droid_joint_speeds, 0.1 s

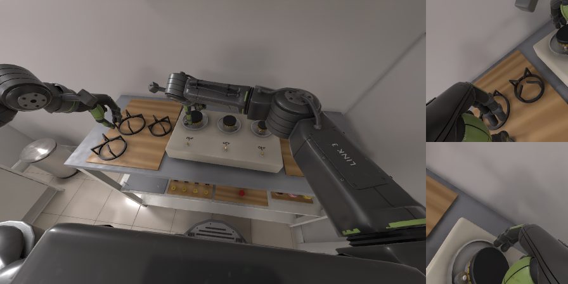R joints 88 -11 -93 64 52 -85 88, 548 138 119, 0 -1 -100, 98 -17 0, 77, tips 16 1 125, 24 93 125, 7 93 125, -10 42 57, -22 42 51. L joints 79 93 -69 127 75 -67 37, 401 381 195, 0 0 -100, -100 -1 0, 13, tips 15 -33 124, 24 -61 125, 6 -61 125, -10 -40 66, -21 -39 59. Torso joints 436. Base. Camera 96 11 546, 59 6 -80, 10 -99 0

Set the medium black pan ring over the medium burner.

[0.12, 0.05, 0.12, 0.09, 0.07, -0.13, -0.06, 0.18, -0.010, -0.004, 0.000, 0.000, 0.000, 0.000, 0.000, 0.000, 0.000, 0.001, -0.002, 0.026, 0.004, -0.004, 0.011, -0.07, 0.12, -0.06, -0.14, 0.14, 0.29, -0.56, 0.82, 0.000, 0.000, 0.000, 0.000, 0.000, 0.000, 0.000, 0.000, 0.000, 0.000, 0.000, 0.000, 0.000, 0.000, 0.000, 0.000, 0.000, 0.000, 0.00]
